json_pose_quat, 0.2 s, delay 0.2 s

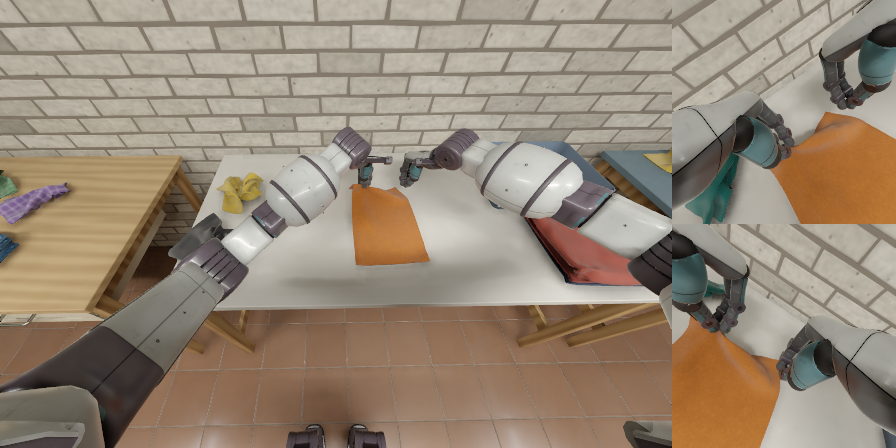R 813 -256 890, -1 11 -99, 99 17 1, 0, tips 21 58 150, 30 68 154, 6 63 152. L 812 -103 895, -1 -11 -99, -99 16 -1, 0, tips 22 -52 152, 35 -65 154, 6 -66 153. Base. Head 0 52. Camera 162 0 1484, 62 0 -79, 0 -100 0
{"right": {"position": [0.813, -0.256, 0.890], "rotation": [0.038, -0.645, -0.762, -0.037], "gripper": 0.000, "thumb": [0.021, 0.058, 0.150], "index": [0.030, 0.068, 0.154], "middle": [0.006, 0.063, 0.152]}, "left": {"position": [0.812, -0.103, 0.895], "rotation": [0.038, 0.645, -0.762, 0.038], "gripper": 0.000, "thumb": [0.022, -0.052, 0.152], "index": [0.035, -0.065, 0.154], "middle": [0.006, -0.066, 0.153]}, "base": [0.000, 0.000, 0.000], "head": [-0.001, 0.907]}

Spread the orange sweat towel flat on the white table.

{"right": {"position": [0.814, -0.257, 0.897], "rotation": [0.041, -0.645, -0.762, -0.035], "thumb": [0.025, 0.079, 0.140], "index": [0.029, 0.049, 0.146], "middle": [0.007, 0.057, 0.149]}, "left": {"position": [0.813, -0.102, 0.901], "rotation": [0.040, 0.645, -0.762, 0.034], "thumb": [0.025, -0.080, 0.139], "index": [0.029, -0.047, 0.145], "middle": [0.007, -0.059, 0.150]}, "head": [0.000, 0.907]}
